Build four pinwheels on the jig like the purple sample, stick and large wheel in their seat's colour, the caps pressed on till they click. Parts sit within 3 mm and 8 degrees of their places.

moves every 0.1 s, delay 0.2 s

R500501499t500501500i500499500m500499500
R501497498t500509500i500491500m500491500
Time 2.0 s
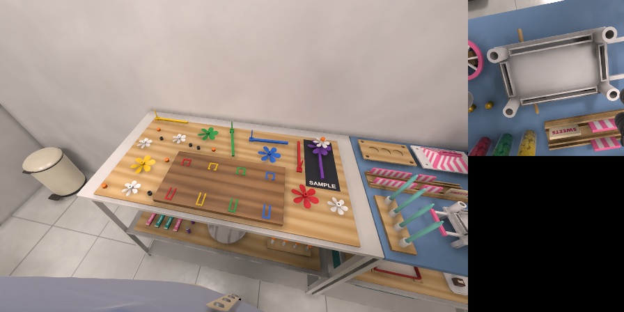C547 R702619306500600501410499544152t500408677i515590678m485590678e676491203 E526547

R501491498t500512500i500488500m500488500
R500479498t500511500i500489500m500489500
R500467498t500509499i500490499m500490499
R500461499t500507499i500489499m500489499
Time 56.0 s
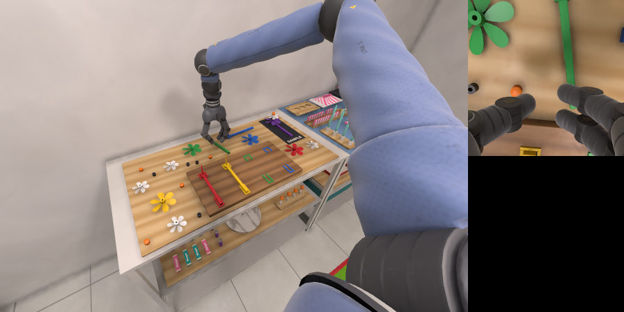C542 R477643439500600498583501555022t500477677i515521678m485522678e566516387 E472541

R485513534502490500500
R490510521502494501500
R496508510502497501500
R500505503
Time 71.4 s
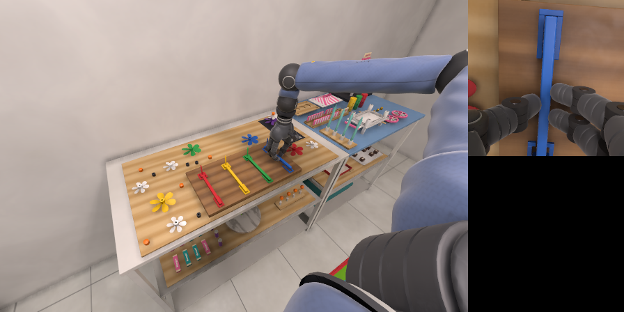C542 R551652418500600500414500449008t500483677i515514678m485514678e638542360 E472541

R500503500
R500503499
R499503499
R499505498
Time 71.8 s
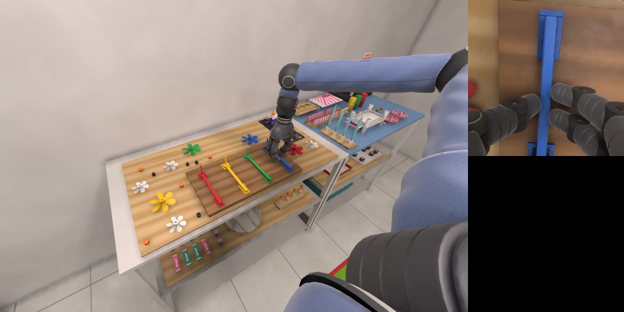C542 R551652418500600499414500449008t500483677i515514678m485514678e637542360 E472541

R500506499
R500504498
hold
hold
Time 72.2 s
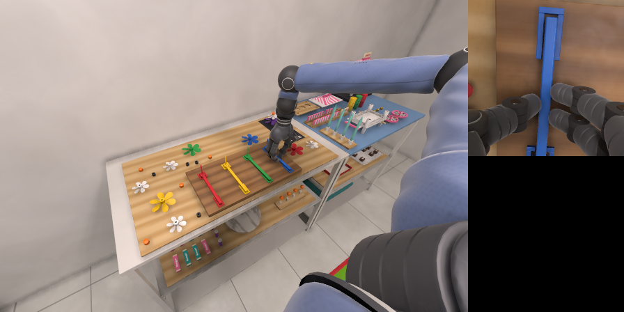C542 R551654418500600499414500449008t500483677i515514678m485514678e637542360 E472541

R501498497
R502495496
Rt500505498m500495498
R500500498
R500504499
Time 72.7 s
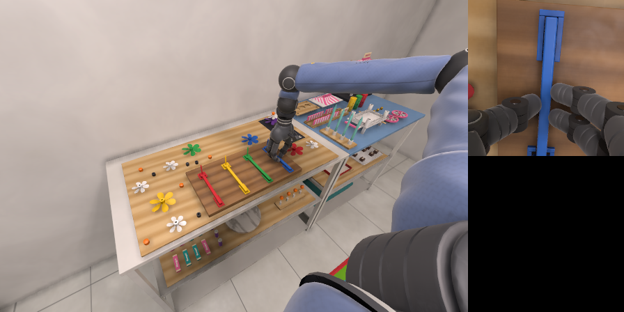C542 R551653417500600499414500449008t500483677i515514678m485514678e638542360 E472541

R500505499
R500504499
hold
hold
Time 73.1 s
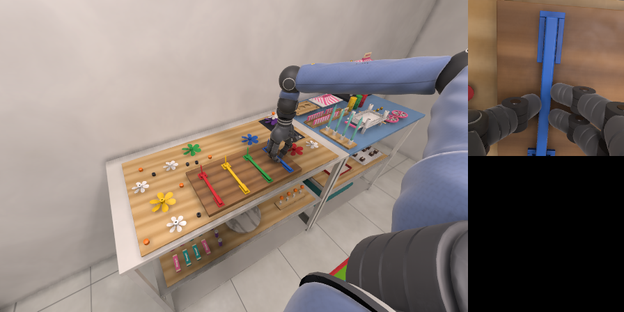C542 R551654417500600499414500449008t500483677i515514678m485514678e638543360 E472541

Rt500502499i500498499m500498499
Rt500500501i500499500m500499500
Rt500498500i500502500m500502500
Rt500497500i500503500m500503500
Rt500495500i500504500m500504500
Ri500504500m500504500
Rt500495501m500505501
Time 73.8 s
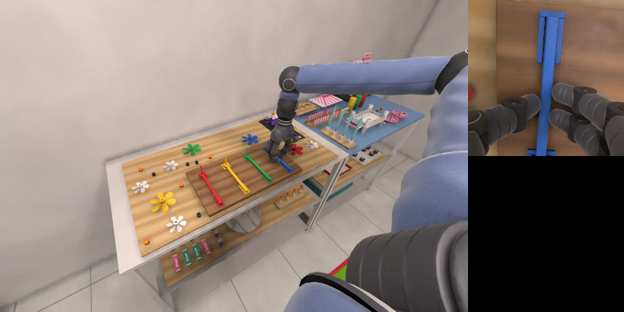C542 R551654418500600499414500449010t500483676i515516678m485515678e638543360 E472541

Rt500495501i500503500m500505501
R500496498t500495501
R500489498500499501500m500504501
R498479501500491501500t500499500i500501500m500503500
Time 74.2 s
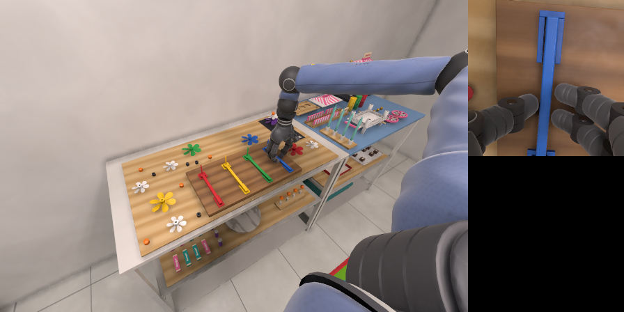C542 R551654418500600499414500449016t500480676i515519678m485517678e638543360 E472541

R496470504500478500500t500501500m500501500
R494470507500466499500
R493478508500459500500e491487505
R493486508500455500500e491487505
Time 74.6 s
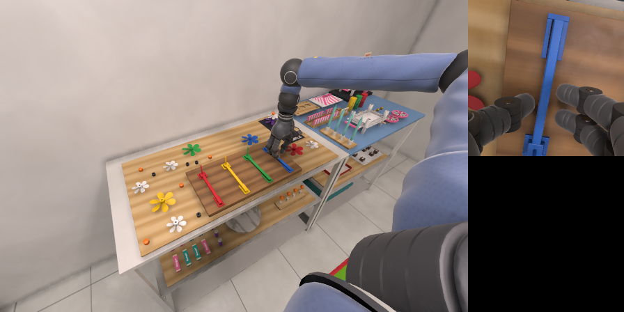C542 R551646418499600499422499437022t500476677i515520678m485521678e638541359 E472541

R493489509500454500500
R494492509500454500500
R493494509500454500500
R493496509500454500500e490492506
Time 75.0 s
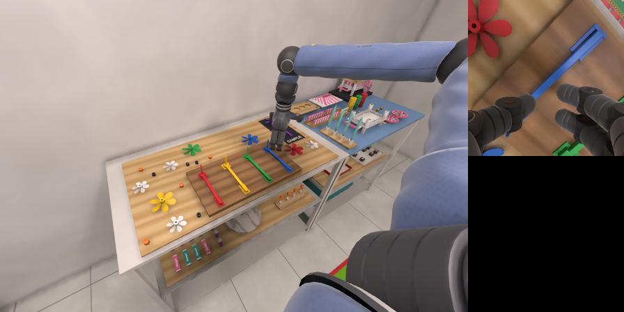C542 R548639422500600500475499403021t500477677i515521678m485521678e635536361 E472541

R493496509500454500500e490492506
R493496508500454500500e491492505
R493497508500454500500e492494505
R494497509500454501500e491494505
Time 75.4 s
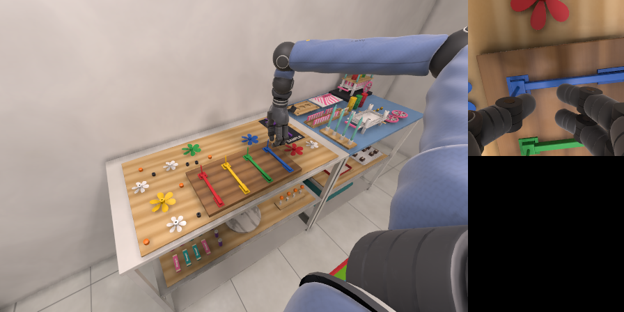C542 R545637427500600500541499409021t500477677i515521678m485521678e630533364 E472541

R493497509500454501500e492493504
R493498509500454501500e492494504
R493497508500453500500e491494505
R494497507500457500500e490493505
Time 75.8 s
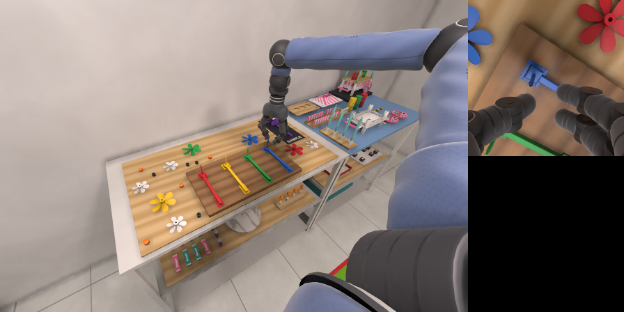C542 R543636431500600500589500455021t500477677i515521678m485521678e626530366 E472541

R495497507500463500500
R497498504500475501500
R498499501501488501500
R499500499
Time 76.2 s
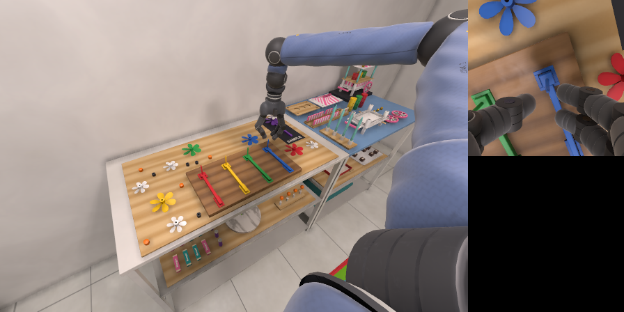C542 R541635434500600499600500509021t500477677i515521678m485521678e622527368 E472541

hold
hold
R501495499
R505491499500501499500
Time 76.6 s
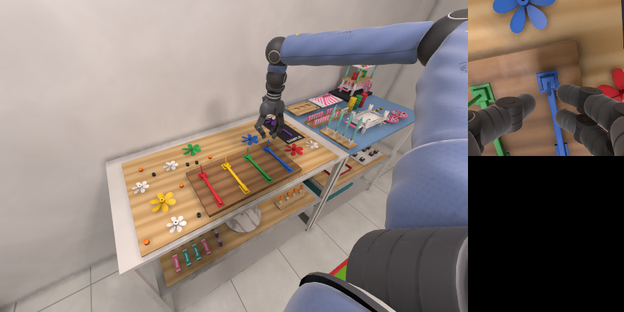C542 R540635435499600500597501526021t500477677i515521678m485521678e623527368 E472541

R516496501500503499500
R528506503500506499500t500501500m500499500
R541517505500508498500i500499500e519512490
R548524506501510498500e520514489
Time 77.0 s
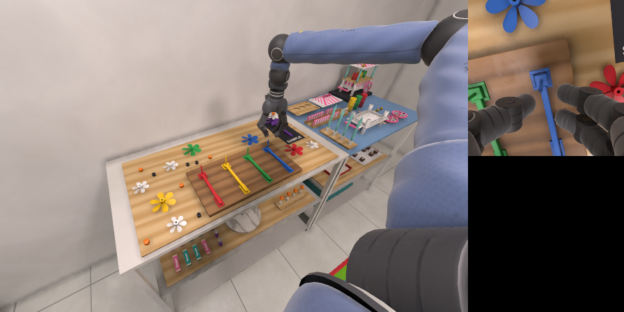C542 R545633436500600500597500523021t500477677i515521678m485521678e624527367 E472541

R550529505501510498500e521516488
R548529505501509498500
R540525504500508498500
R531521503500506498500
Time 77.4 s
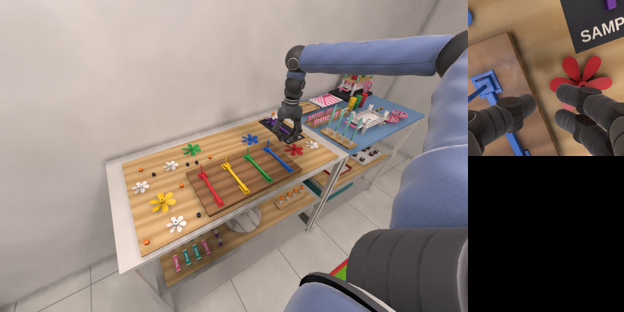C542 R565644439502600500600498509019t500478677i515520678m485520678e633533362 E472541

R519516502501504498500
R509511500
R503505499
hold
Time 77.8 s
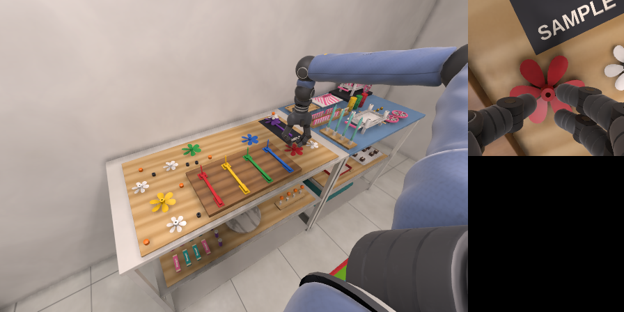C542 R576652440504600500600496501019t500478677i515520678m485520678e637538359 E472541

hold
hold
R497505500500504500500
R495510501500507500500
R496513501500506500500
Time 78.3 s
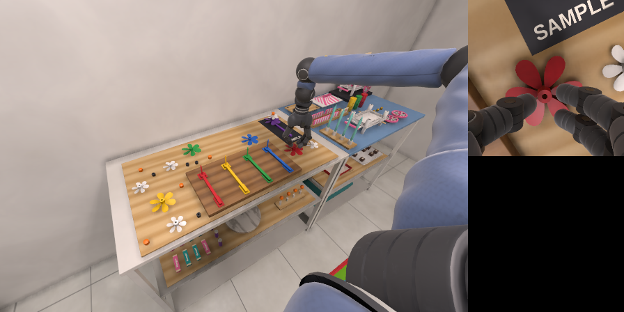C542 R577653440505600500600495501019t500478677i515520678m485520678e638539359 E472541

R499511500
R500507498
hold
Rt500505500i500496500m500495500
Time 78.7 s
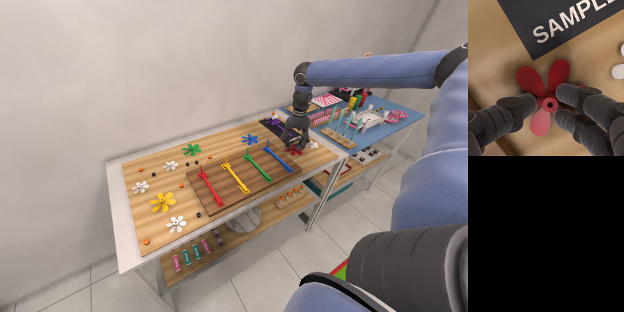C542 R576658441505600499600495494019t500478677i515520678m485520678e636540360 E472541

R500501499
Rm500495500
Rt500505500i500496501m500499500
Rt500505500m500501500
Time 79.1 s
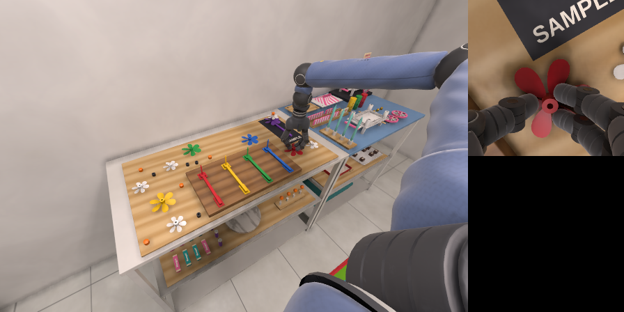C542 R576658441505600500600495494013t500482677i515517678m485517678e636540361 E472541

Rt500505500i500496500
Rt500506500i500494500
Rt500506500i500494500
Rt500507499i500494500
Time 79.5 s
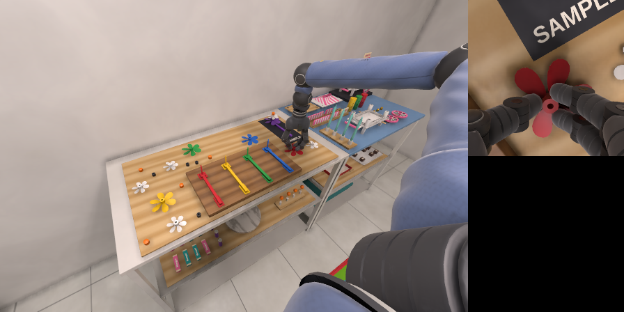C542 R576658441504600500600496494008t500485677i515513678m485518678e636540361 E472541

Rt500505497i500497498m500497499
Rt500506497m500496499
hold
Rt500508497i500495498m500495498
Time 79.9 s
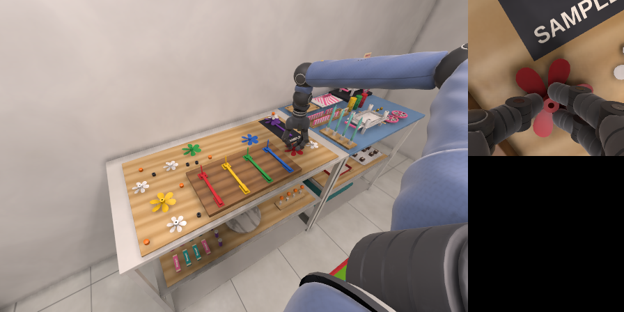C542 R576658441504600500600496494007t500486678i515511679m485518678e636540361 E472541

Rm500495499
hold
hold
R501492498
R500481498e501493498
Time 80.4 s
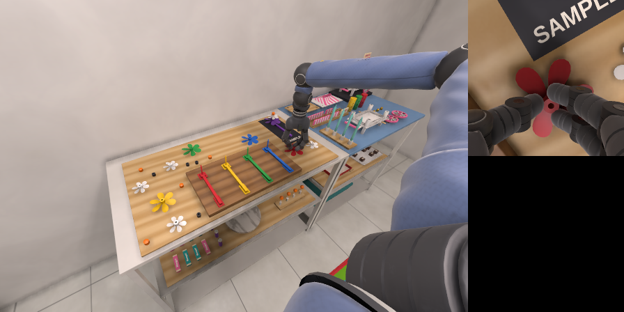C542 R576658441504600500600496494005t500486677i515510678m485517678e636540361 E472541

R498463498e500485497
R494450497
R482451490500498500500
R468462482500497500500
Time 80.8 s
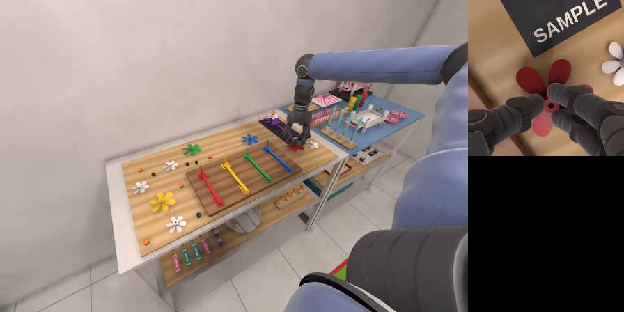C542 R575647441504600500600496494004t500487677i515510678m485517678e637537359 E472541

R454478475500496500500
R444490470499495500500e480487513
R440498468499494500500e476487516
R439499468499494501500e475489516
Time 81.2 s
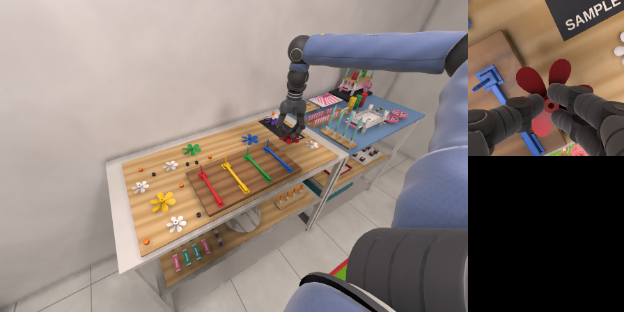C542 R560633434504600501600496498004t500487677i515510678m485517678e636532359 E472541

R439501467499494502500e472486516
R439500467499494502500e466478516
R439500468500494501500e465478516
R439500467500494502500e462486517
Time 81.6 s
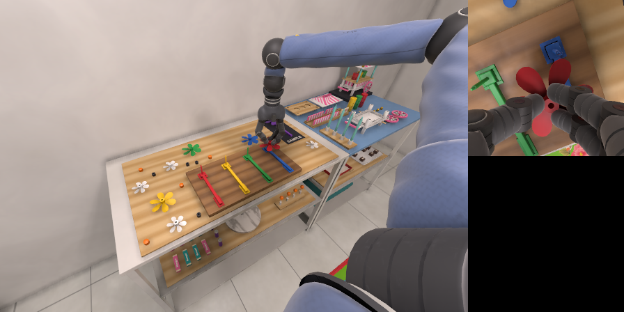C542 R535633420503600501600497507004t500487677i515510678m485517678e625526366 E472541

R439501467499494502500e463491517
R439500468499495502500e460491517
R439501467499495502500e456492517
R438500467499494502500e454493516
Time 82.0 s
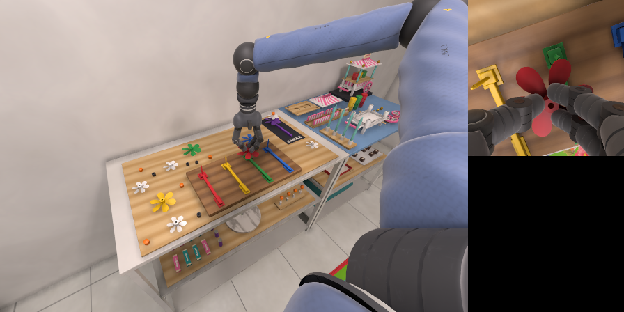C542 R510633408502600501599498516004t500487677i515510678m485517678e608517374 E472541

R439500467499494502500e451495515
R440501468500494502500e451495513
R447501472500495501500e455496511
R455501476499496501500e461498508
